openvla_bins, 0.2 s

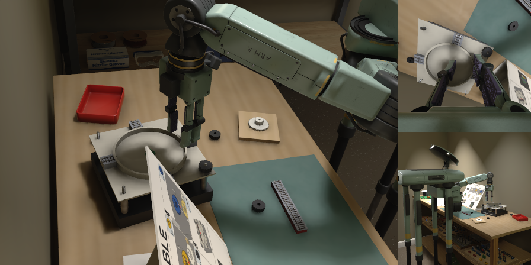R -35 -6 875, -8 78 63, 71 49 -51, 38. Base. Camera 703, 7 -77 -63

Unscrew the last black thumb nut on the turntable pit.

152 138 116 125 171 163 80 128 128 128
